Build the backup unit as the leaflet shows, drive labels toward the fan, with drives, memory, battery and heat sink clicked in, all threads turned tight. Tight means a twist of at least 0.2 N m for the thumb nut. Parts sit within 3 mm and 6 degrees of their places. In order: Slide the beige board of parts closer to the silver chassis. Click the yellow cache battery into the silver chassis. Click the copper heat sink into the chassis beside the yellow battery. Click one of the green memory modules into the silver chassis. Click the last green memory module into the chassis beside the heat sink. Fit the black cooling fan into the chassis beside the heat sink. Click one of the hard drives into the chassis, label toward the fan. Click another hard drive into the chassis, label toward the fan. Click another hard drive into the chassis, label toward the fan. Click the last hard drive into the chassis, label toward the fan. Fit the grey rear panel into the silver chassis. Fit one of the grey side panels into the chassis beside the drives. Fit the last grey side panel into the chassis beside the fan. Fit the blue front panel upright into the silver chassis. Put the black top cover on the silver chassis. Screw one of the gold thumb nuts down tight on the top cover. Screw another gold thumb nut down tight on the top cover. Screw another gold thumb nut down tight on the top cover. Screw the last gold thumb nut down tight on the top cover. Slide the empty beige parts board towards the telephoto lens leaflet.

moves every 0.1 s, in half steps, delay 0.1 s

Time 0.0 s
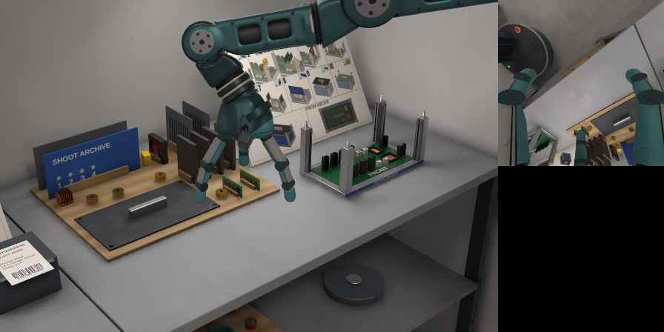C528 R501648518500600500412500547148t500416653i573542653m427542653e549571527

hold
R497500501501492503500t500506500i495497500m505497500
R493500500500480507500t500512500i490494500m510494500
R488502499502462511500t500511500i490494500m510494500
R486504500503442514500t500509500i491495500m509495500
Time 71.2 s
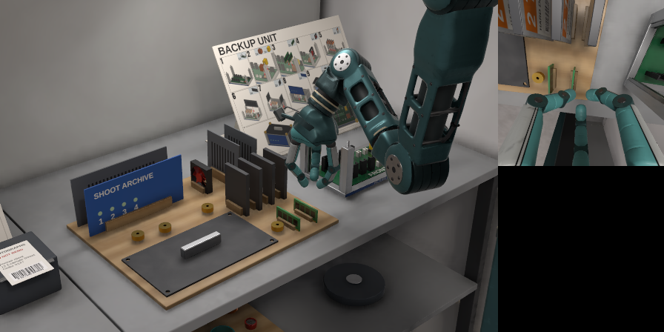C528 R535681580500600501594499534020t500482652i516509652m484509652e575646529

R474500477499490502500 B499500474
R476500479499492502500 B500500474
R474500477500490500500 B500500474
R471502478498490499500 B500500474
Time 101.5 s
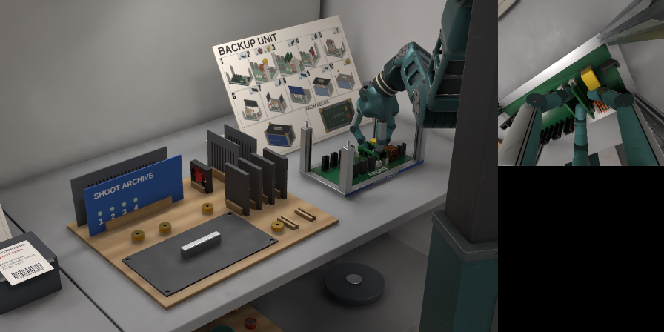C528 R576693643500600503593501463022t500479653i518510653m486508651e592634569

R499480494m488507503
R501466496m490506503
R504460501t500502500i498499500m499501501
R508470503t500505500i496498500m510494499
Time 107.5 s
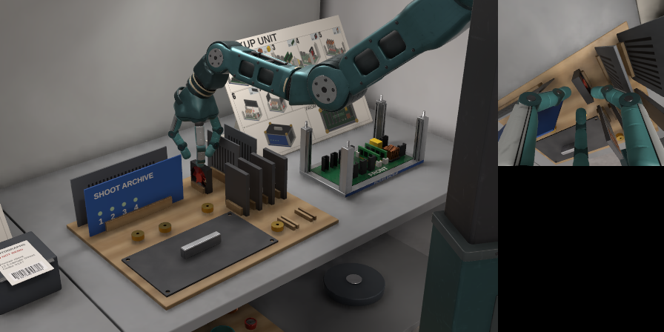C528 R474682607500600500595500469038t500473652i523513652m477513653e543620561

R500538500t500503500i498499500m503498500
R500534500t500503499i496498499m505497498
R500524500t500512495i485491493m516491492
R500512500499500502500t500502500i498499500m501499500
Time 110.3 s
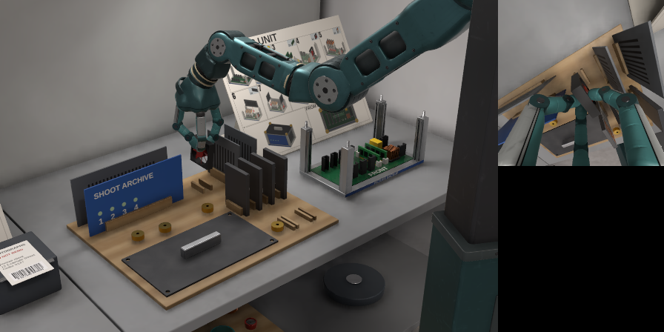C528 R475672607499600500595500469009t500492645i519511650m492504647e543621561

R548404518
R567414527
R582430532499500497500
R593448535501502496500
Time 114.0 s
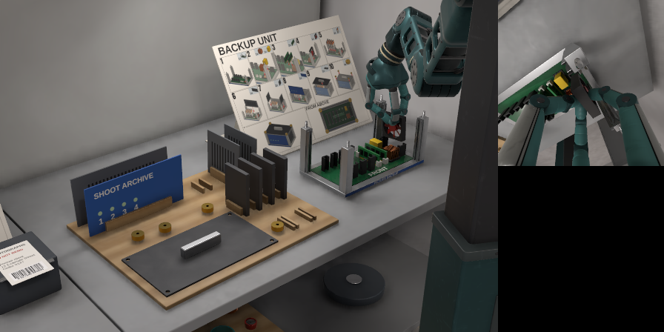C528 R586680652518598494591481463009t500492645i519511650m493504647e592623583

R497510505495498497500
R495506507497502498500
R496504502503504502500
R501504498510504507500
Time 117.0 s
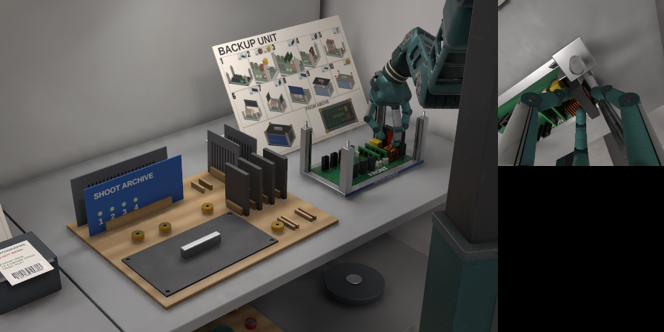C528 R587689651511599502592490462037t500476651i524514653m475514653e594628577

R496494499t500494502m502499499
R496480499t500494502
R494460498t500489502i504502500m496502500
R495440497t500490500i509505500m491505500
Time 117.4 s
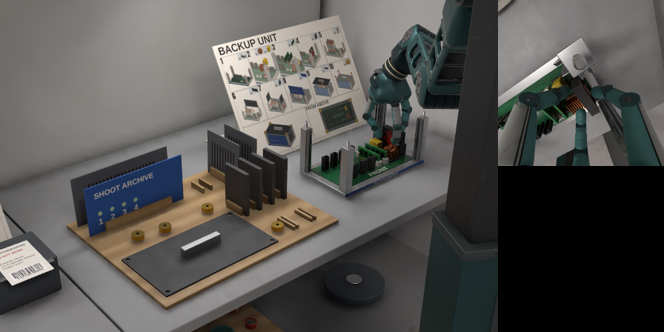C528 R586686651511599501592490462040t500470653i524514653m476514652e594628577

R484430489t500487499i513508500m486508500
R465430476499500502500t500486499i516509500m485509500
R443436463499498504500t500484499i516509500m484509500
R426446452t500488500i513507500m488507500
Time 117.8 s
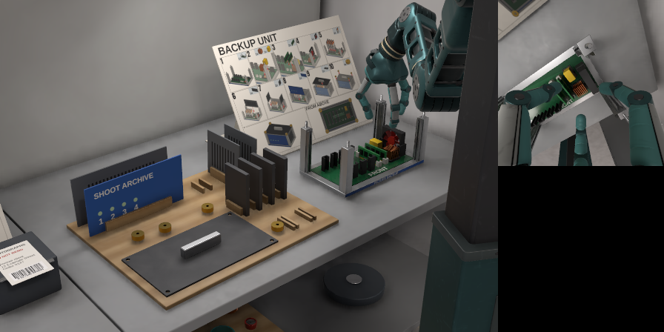C528 R582673647511599502592491462073t500454653i538522653m462522653e593629576

R417454445498498503500
R410464440498498503500t500497500
R408472439498498506500
R407478438498498506500
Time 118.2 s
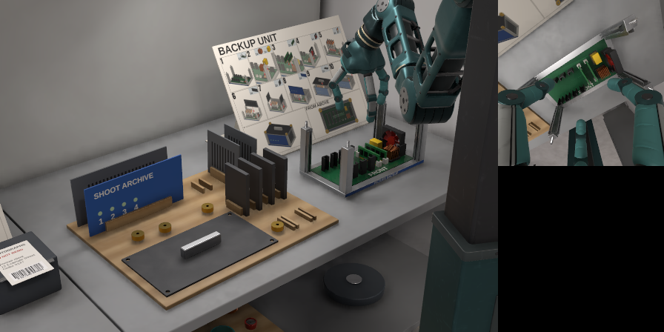C528 R562663634507600502593494464094t500444653i548528653m453527653e584634569

R407484438497498505500
R407488438498496503500
R405496437499496504500
R407500438498498506500
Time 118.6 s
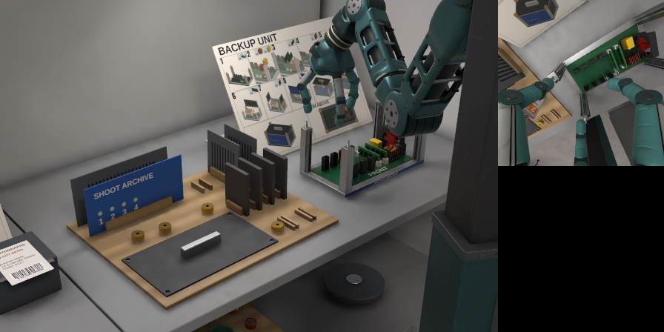C528 R545661623505600501594496466094t500444653i548528653m452527653e579636564

R408508439498498506500
R413514443499498504500
R425524451499498504500
R444534461499498504500
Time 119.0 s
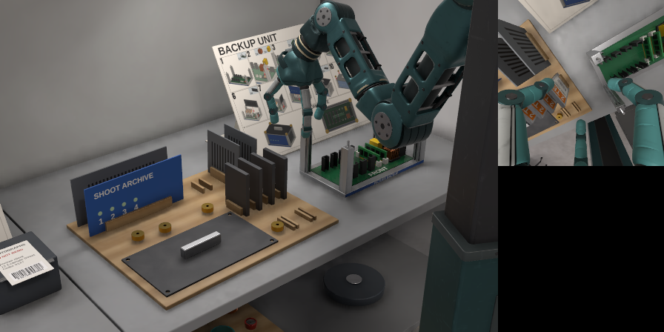C528 R527663611502600501594498467094t500444653i548528653m452527653e573638557

R465536476
R484532489
R495522497
hold
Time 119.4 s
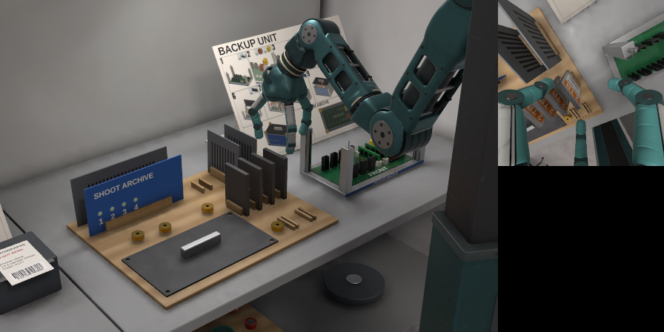C528 R520669606501600500595500468094t500444653i548528653m452527653e571639552

hold
hold
R500512500500498500500
R500526500
R500538500
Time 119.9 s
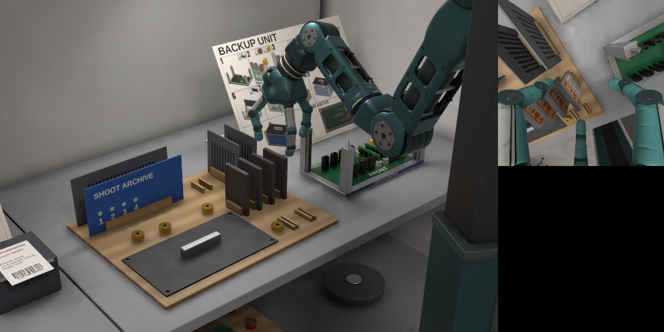C528 R520671606500600500595500468094t500444653i548528653m452527653e572640551

R500540500t500502500i498499500m501499500
R500534500t500505500i494496500m506496500
R500524500t500502500i499499500m501499500
R500514500t500506499i492496499m508496499
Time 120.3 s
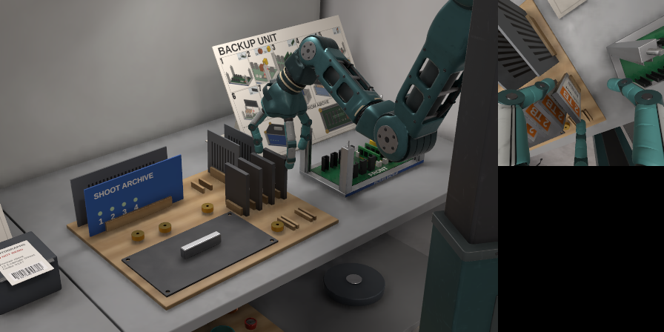C528 R520678606500600500595500469091t500446653i546527653m454527653e573641550

Rt500499500i502501500m498501500
Rt500498500
Rt500503500i498499500m500500501
Rt500510500i491495500m501500500
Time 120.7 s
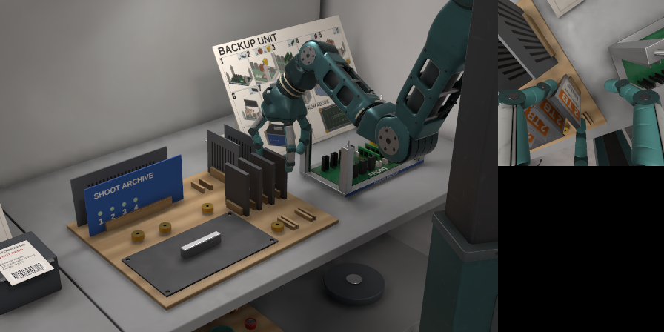C528 R520680606500600500595500469087t500448652i545526653m456526653e574641549

Rt500512500i490494500m500500499
Rt500501500i499500500m501499500
Rt500509498i488493497m518490497
Rt500520494i475486490m533481490
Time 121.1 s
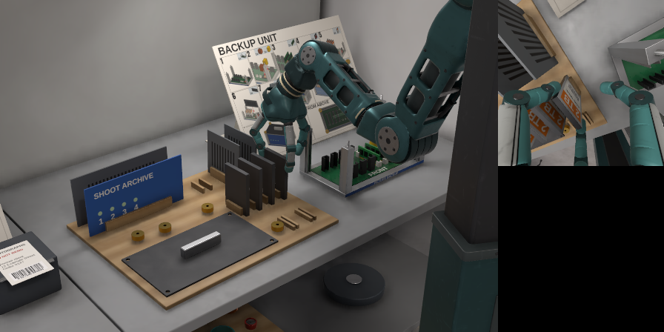C528 R520680606500600500595500469078t500454653i538522653m455526653e574641549

Rt500530490i465480484m541477484
Rt500530490i476486488m538478484
Rt500535488i485492493m542476482
Ri496498500
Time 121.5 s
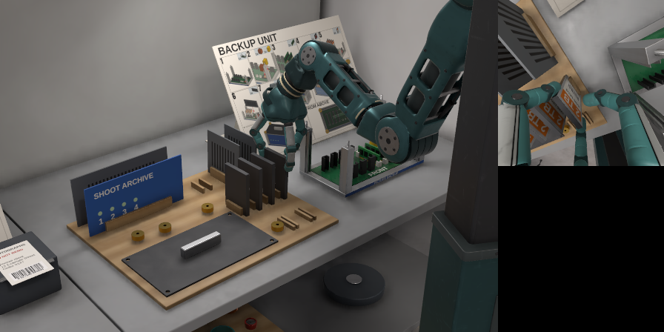C528 R520680606500600500595500469051t500456652i507504640m459524652e574641549

Rt500533489i501500503
R500496500t500530491i505503505m539478485
R500488500t500528492i506504504m536479487
R500478500t500527493i506503504m534481489
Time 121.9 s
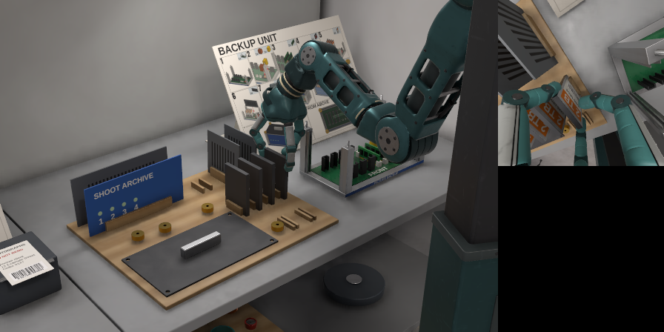C528 R520680606500600500595500469049t500456652i505503641m459524652e574641549

R500468500t500526493i505503502m533481489
R500464500i502501501
R499468502
R500476500t500527493i498499499m535480488
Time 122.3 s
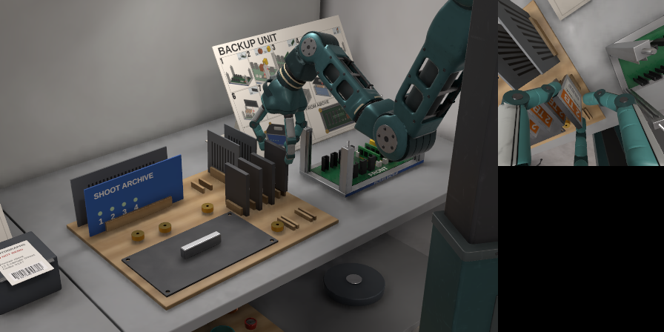C528 R520675606500600500595500469053t500456652i511506645m458524652e573640550

R500488500
hold
hold
hold
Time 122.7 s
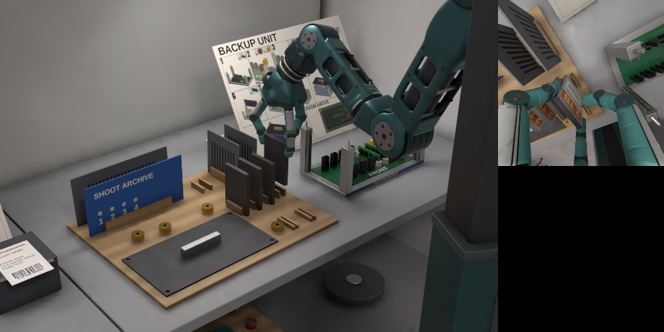C528 R520672606500600500595500468052t500456652i509505644m458524652e572640551

R502484501t500526492i501501500m534481488
R508466503
R521442512
R537430521
R558424532t500527492i499499499m536480487
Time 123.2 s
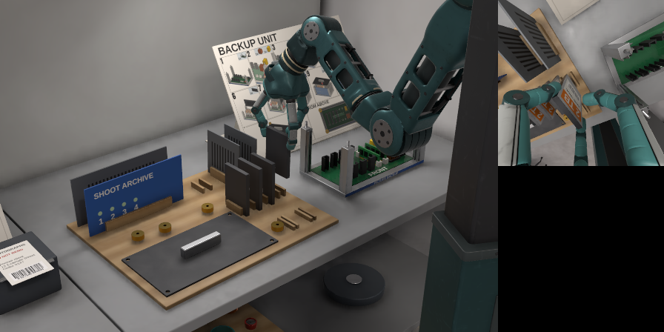C528 R522665607500600501595500469053t500456652i510506644m458524652e571639553

R575430539497502501500
R588444546
R591460548
R583484545
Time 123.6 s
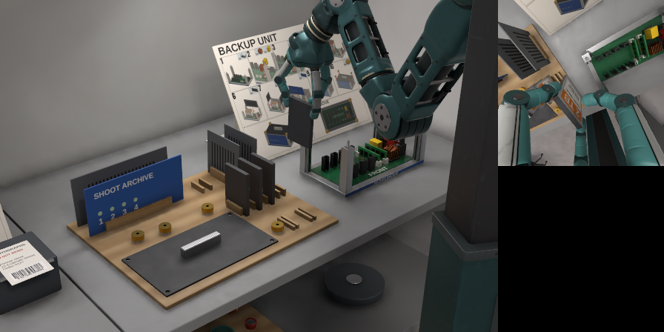C528 R536652615500600500595500468052t500456652i509505643m458524652e574635563

R572508540500502500500
R557534530
R545554523
R527566514
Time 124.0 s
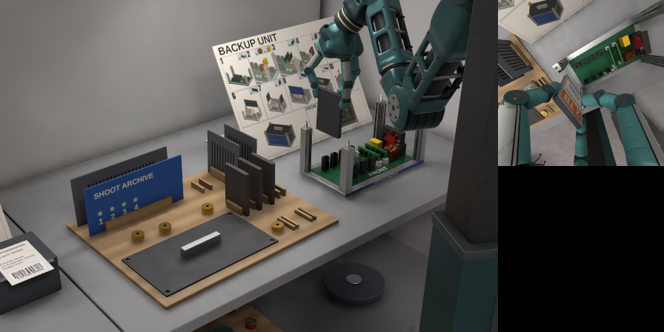C528 R551652623499600500594501467052t500456652i509505643m458524652e581634567

R514566507
R506550502
R502534501501500498500
R500516500
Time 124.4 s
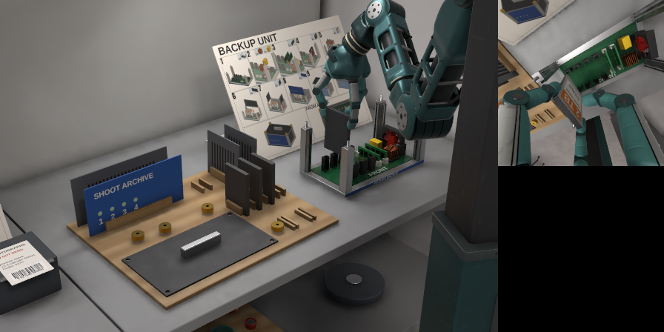C528 R555665625500600499594500467052t500456652i509505643m458524652e584637562

hold
hold
hold
R500506500
R500512500
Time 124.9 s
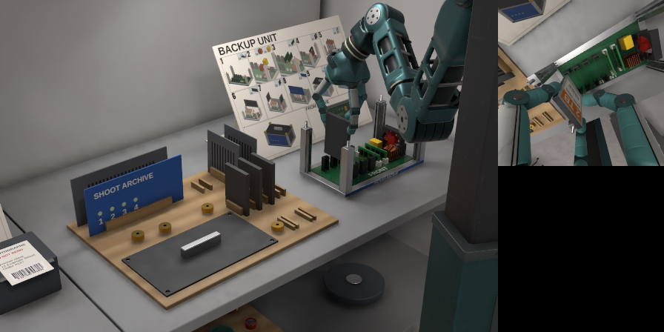C528 R555667625500600500594500467052t500456652i509505643m458524652e584638561

R500514500m536481488
R500512500m536481488
R500512500m536481488
R500512500m536481488
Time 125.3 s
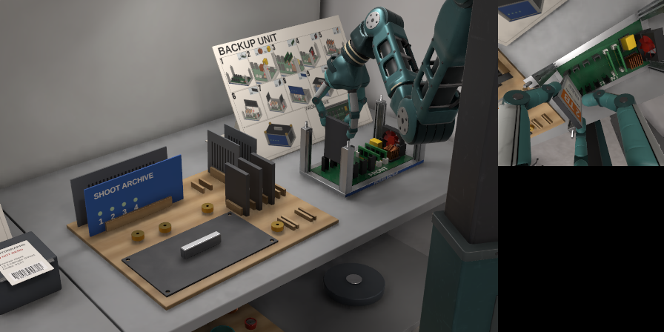C528 R555670625500600500594500467052t500456652i509505643m458524652e584638560

R500508500m536481488
Rm536481488
Rm536481488
Rm536481488
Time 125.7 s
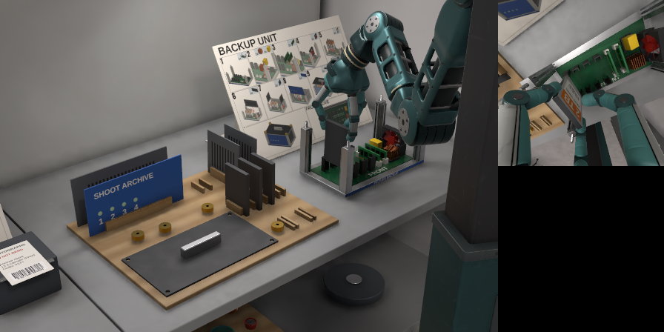C528 R555672625500600500594500467052t500456652i509505643m458524652e584639560

R500500500m536481488
R501510498m536481488
R501522498m536481488
R499528497m536481488
R499526497m536481488
